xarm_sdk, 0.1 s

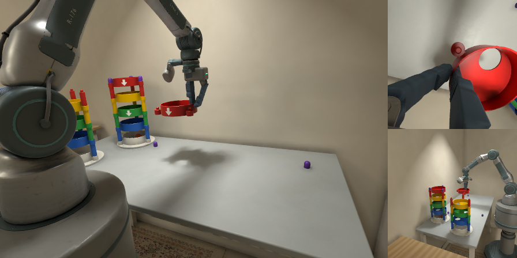R 574 -94 244, 1 -1 -100, 1 100 -1, 3. Base. Camera -181 -462 397, 86 43 -28, 43 -90 -6
arm.set_servo_cartesian([573.6, -93.6, 244.1, -179.5, 0.5, 179.3])
arm.set_gripper_position(32)
base.move(0.0, 0.0, 0.0)

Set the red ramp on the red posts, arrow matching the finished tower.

arm.set_servo_cartesian([569.7, -32.5, 273.2, -180.1, 0.2, 184.8])
arm.set_gripper_position(0)
base.move(-0.1, -0.1, 0.0)
